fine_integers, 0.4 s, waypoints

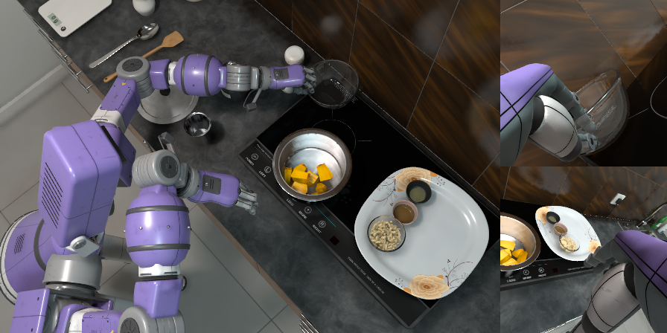R 413 74 412, 0 0 -100, 100 0 0, 96, tips 15 -12 123, 21 106 124, 4 106 125, -13 107 122. L 587 511 128, 53 15 -84, -83 -12 -54, 3, tips 16 -35 124, 21 -53 126, 6 -53 125, -12 -58 120. Camera 578 -305 1534, -10 37 -92, 100 6 -8
41325,7443,41241,22210,22214,7,9600,1492,-1201,12307,2112,10563,12425,394,10631,12533,-1256,10666,12163,58714,51120,12803,-20062,16950,-4371,292,1614,-3506,12423,2086,-5335,12559,583,-5260,12515,-1188,-5822,12027

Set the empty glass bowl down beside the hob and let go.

41319,7456,41244,22209,22214,6,9600,1492,-1200,12307,2112,10562,12425,393,10631,12533,-1256,10666,12164,58698,51132,12833,-19982,17002,-4562,1803,1510,-2823,12469,2080,-6280,12567,540,-6124,12483,-1189,-6595,12093
